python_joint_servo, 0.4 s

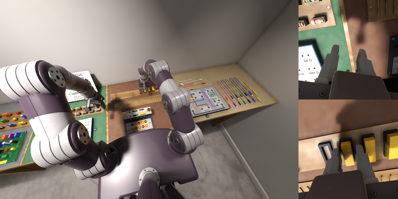R joints -11 55 16 64 0 44 10, 558 -96 28, 0 0 -100, 1 -100 0, 28. L joints 9 14 26 107 0 33 -28, 398 244 135, -1 0 -100, -33 -94 0, 33. Torso joints 743. Base. Camera 10 -14 754, 51 -11 -85, -22 -98 0
right.servo_j([-0.186, 0.967, 0.281, 1.125, -0.004, 0.771, 0.183])
right.gripper.move(0.028)
left.servo_j([0.161, 0.244, 0.455, 1.876, -0.003, 0.572, -0.494])
left.gripper.move(0.033)
torso.move(0.743)
base.move(0.000, 0.000, 0.000)

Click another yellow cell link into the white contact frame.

right.servo_j([-0.187, 0.969, 0.280, 1.123, -0.004, 0.773, 0.184])
right.gripper.move(0.000)
